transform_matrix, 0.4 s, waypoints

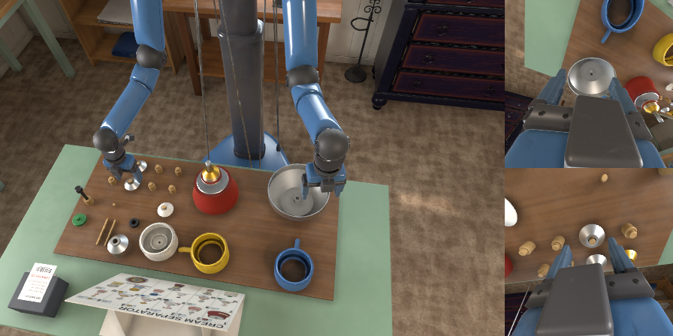R 459 -319 74, -1 1 -100, 0 -100 -1, 70. L 541 360 290, 0 0 -100, 24 -97 0, 83. Base. Camera 1066 293 1197, -53 -13 -84, -18 98 -4
right matrix: 1.000 -0.002 -0.010 0.459 -0.002 -1.000 0.008 -0.319 -0.010 -0.008 -1.000 0.074; gripper: 0.070
left matrix: 0.970 0.242 0.002 0.541 0.242 -0.970 -0.003 0.360 0.002 0.003 -1.000 0.290; gripper: 0.083
base: 0.000 0.000 0.000

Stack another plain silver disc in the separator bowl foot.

right matrix: 1.000 -0.002 -0.004 0.460 -0.002 -1.000 0.003 -0.325 -0.004 -0.003 -1.000 0.070
left matrix: 0.973 0.229 0.004 0.541 0.229 -0.973 0.002 0.361 0.004 -0.001 -1.000 0.290
base: 0.001 0.000 0.001
